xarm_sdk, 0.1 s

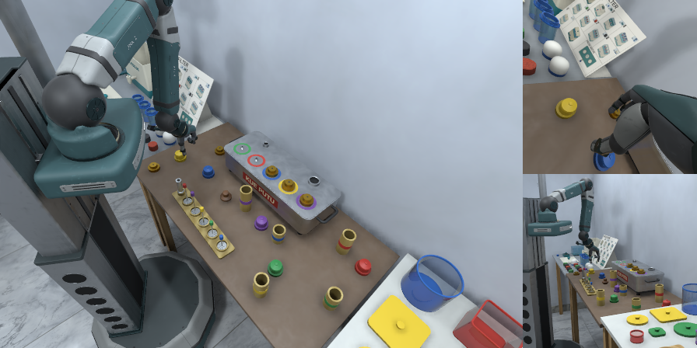R 247 335 119, 0 -1 -100, 51 86 0, 40, tips 15 9 125, 15 85 125, 7 44 74. Camera 330 -589 900, 17 68 -72, 98 -18 6
arm.set_servo_cartesian([247.0, 335.1, 119.3, -179.7, 0.3, 149.0])
arm.set_gripper_position(356)
arm.move_thumb(15.1, 9.0, 124.5)
arm.move_index(15.4, 84.6, 125.3)
arm.move_middle(6.6, 43.7, 73.8)

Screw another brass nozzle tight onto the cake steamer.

arm.set_servo_cartesian([196.6, 359.6, 109.2, -180.2, 0.1, 157.0])
arm.move_thumb(15.4, 8.4, 124.5)
arm.move_index(15.5, 84.8, 125.3)
arm.move_middle(6.6, 43.7, 74.0)
